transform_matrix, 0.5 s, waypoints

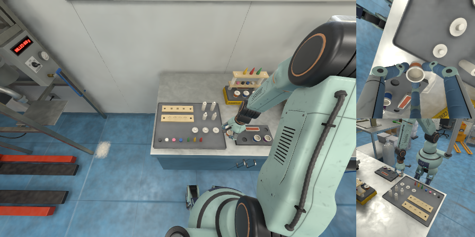R 377 -90 75, 0 1 -100, 100 2 0, 31, tips 0 -24 146, 20 12 145, -20 11 145. Base. Camera 40 212 782, 52 2 -86, 3 -100 0
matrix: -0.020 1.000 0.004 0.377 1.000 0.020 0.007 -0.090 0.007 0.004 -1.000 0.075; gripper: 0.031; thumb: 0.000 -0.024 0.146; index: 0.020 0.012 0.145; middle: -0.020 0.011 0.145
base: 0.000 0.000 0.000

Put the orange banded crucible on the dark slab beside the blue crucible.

matrix: -0.019 1.000 0.002 0.361 1.000 0.019 0.000 -0.193 0.000 0.002 -1.000 0.062; gripper: 0.017; thumb: 0.000 -0.018 0.143; index: 0.012 0.007 0.142; middle: -0.012 0.007 0.142
